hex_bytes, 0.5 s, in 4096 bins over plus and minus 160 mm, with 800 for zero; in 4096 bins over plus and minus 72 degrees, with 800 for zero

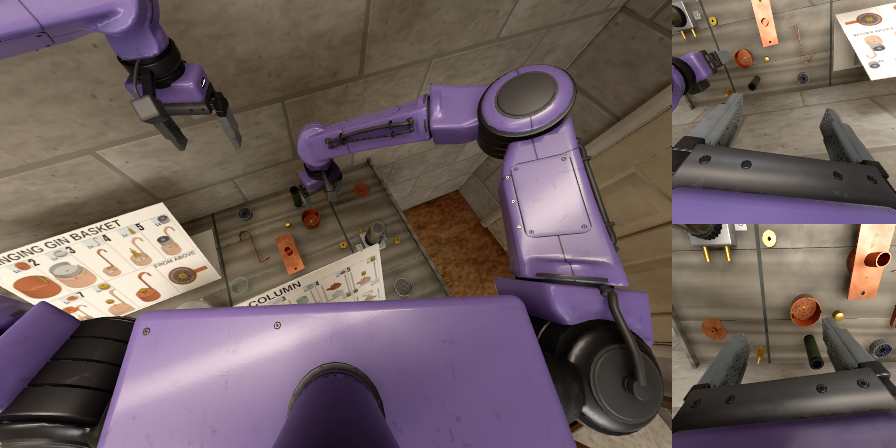R -40 571 349, 1 100 -1, -85 0 -53, 88. L -240 318 317, 0 100 0, -100 0 -4, 94. Base. Head -2 66. Camera 757, 0 91 41, 100 0 0

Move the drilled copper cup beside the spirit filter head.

70A942B247FD800798105800800800800800800000800800800800800
